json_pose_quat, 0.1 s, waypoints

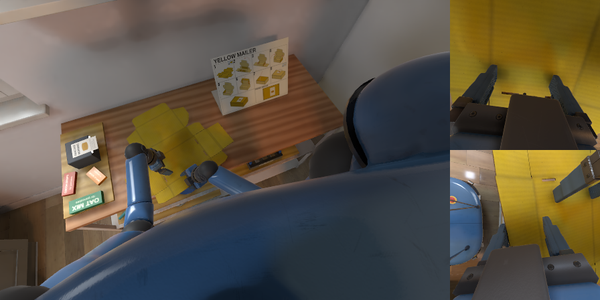R 369 33 34, 28 43 -86, 90 18 39, 61. L 498 109 18, 4 -24 -97, -99 -14 0, 94. Base. Camera 81 -25 893, 38 -18 -91, -43 -90 0
{"right": {"position": [0.369, 0.033, 0.034], "rotation": [0.020, -0.582, -0.768, -0.267], "gripper": 0.061}, "left": {"position": [0.498, 0.109, 0.018], "rotation": [0.078, 0.750, -0.650, 0.091], "gripper": 0.094}, "base": [0.000, 0.000, 0.000]}

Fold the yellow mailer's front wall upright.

{"right": {"position": [0.383, 0.037, 0.049], "rotation": [0.041, -0.590, -0.769, -0.244], "gripper": 0.060}, "left": {"position": [0.493, 0.107, 0.007], "rotation": [0.085, 0.750, -0.650, 0.091]}, "base": [0.000, 0.000, 0.001]}
